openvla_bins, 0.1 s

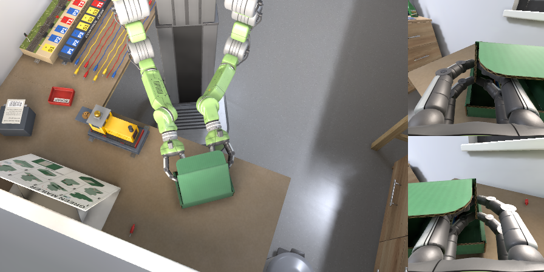R -99 162 1388, 21 97 -13, -98 20 -7, 0, tips 18 -6 146, 18 7 146, -18 7 146, -18 -6 146. L 83 119 1410, 27 95 -13, -96 25 -16, 0, tips 18 5 146, 18 -8 146, -18 -8 146, -18 5 145. Base. Camera 2281, 2 -38 -92

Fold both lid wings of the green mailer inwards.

128 128 128 128 128 128 0 128 125 129 128 132 130 128 133 130 128 124 130 128 128 128 128 128 128 0 128 128 128 128 128 128 128 128 128 128 128 128 128 128 128
